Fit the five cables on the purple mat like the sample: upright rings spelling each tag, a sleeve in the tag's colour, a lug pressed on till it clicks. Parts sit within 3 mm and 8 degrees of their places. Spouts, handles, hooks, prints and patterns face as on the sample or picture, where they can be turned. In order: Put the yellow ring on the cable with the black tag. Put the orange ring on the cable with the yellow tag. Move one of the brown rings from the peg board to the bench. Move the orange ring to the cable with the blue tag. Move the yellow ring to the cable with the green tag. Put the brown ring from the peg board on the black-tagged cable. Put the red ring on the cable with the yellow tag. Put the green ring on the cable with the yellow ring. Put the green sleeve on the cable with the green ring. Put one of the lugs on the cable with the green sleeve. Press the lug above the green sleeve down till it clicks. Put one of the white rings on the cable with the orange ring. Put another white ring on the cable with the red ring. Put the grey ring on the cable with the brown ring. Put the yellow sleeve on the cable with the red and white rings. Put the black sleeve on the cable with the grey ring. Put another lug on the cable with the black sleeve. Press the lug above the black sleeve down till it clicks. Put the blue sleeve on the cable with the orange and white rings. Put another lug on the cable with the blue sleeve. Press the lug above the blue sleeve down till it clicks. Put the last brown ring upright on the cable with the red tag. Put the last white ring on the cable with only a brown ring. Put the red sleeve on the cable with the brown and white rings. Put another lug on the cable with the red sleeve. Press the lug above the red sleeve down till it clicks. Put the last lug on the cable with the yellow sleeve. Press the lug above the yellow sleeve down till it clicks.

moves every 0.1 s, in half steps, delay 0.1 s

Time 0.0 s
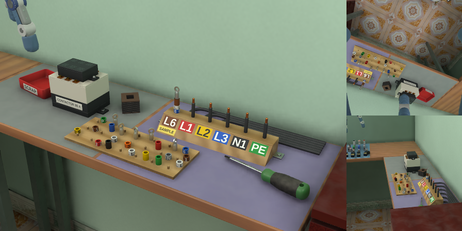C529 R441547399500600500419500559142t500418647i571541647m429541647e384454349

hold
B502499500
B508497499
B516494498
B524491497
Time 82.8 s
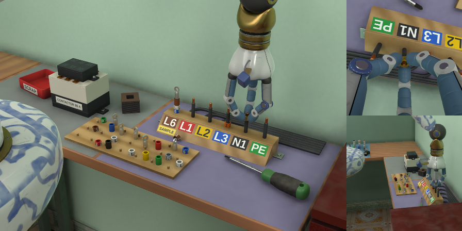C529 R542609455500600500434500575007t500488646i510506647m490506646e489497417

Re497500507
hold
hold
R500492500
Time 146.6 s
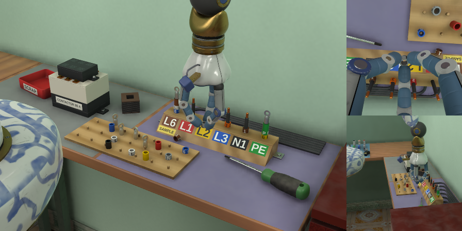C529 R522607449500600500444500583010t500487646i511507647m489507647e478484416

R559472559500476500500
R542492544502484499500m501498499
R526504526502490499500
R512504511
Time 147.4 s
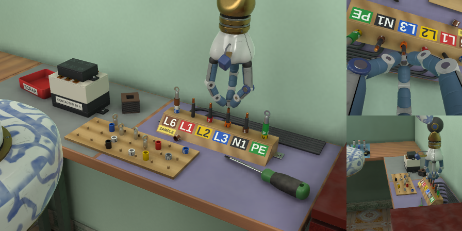C529 R533603461500600500431500573010t500487647i512506647m489507647e483492419

R500506500500502500500
R500512500
R500512500
R499510498
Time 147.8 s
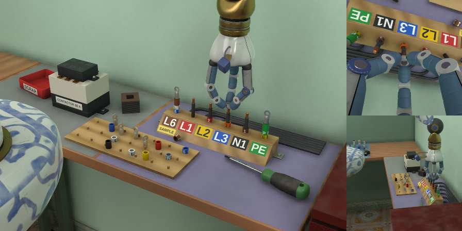C529 R533605461500600500432500573010t500487646i512506647m489507647e484492420

hold
Rm501499499
hold
hold
Rt500504498i494497497m505496497
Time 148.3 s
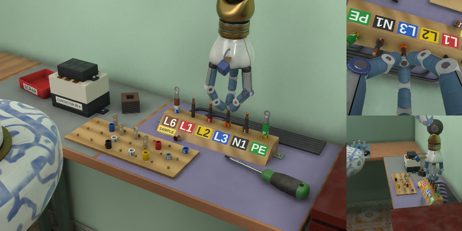C529 R533606460500600500432500573010t500487646i512506647m489507646e484493420

Rt500509496i489494494m511493494
Rt500513494i484491490m516490491
R500502500m516491491
R500508500
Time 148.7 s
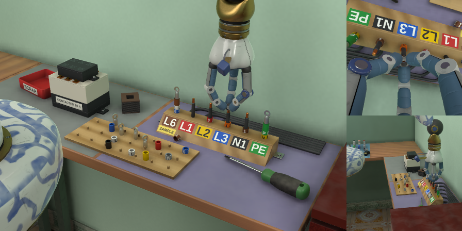C529 R533606460500600500432500573007t500488646i510506646m490506646e484493420

R500518500500502500500i485491491
R500530500t500512494
R500536500500502500500
R500538500
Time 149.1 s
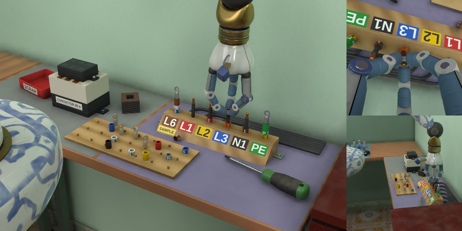C529 R533610461500600500433500574007t500488646i510505646m490506646e485495421

R500536500
R500528500
R500522500
hold
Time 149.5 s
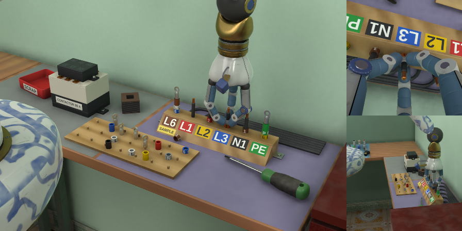C529 R533615461500600500433500574007t500488646i510505646m490506646e487499422

hold
hold
R500502500t500506497i492496496m507495496
R500494500t500501500i499500500m501500500
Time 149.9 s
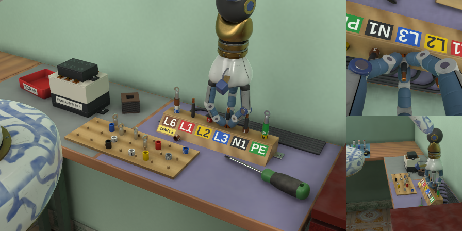C529 R533615461500600500433500574007t500488646i510505646m490506645e487499422

R500494500t500499500i501500500m499500500
Rt500499500i501501500m499501500
Rt500498499i501501499m499501499
Rt500498499i502501499m499501499
hold
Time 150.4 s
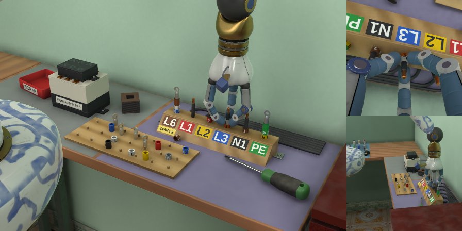C529 R533615461500600500433500574012t500486647i512506646m488507646e486498422

R500494500t500499500
R500474500t500499501i501501501m498501501
R499450498i501501501e482470495
R496432498m498501501
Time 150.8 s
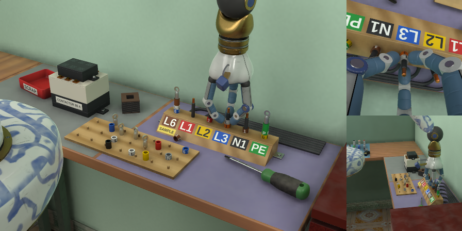C529 R533612461500600500433500574015t500484646i514507645m487508645e486497421

R489428498500498500500t500499500
R469450492500488500500
R444476483498476501500
R429500479498468501500i500501500
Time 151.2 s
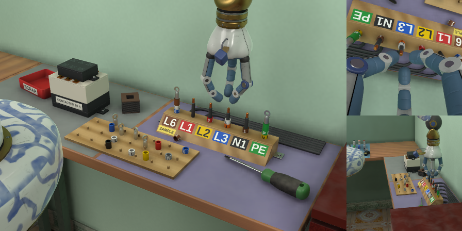C529 R530600460501600500431500572017t500483647i515508646m486509646e481488418

R423514476501462502500
R423522476501460502500
R425526475498460501500
R426528476498462501500
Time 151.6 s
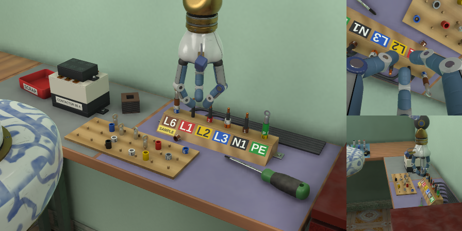C529 R515602455500600501415500552018t500483647i514508646m486509646e476480415

R427530478500462500500
R426532476501460502500
R427536478499460503500
R428536477498462501500
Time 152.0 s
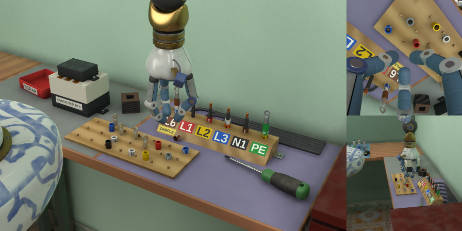C529 R500608450501600500403500526018t500483647i514509646m486509646e473478414

R431538477500464500500
R440536481500472500500
R454534484500482500500
R473522491500490500500
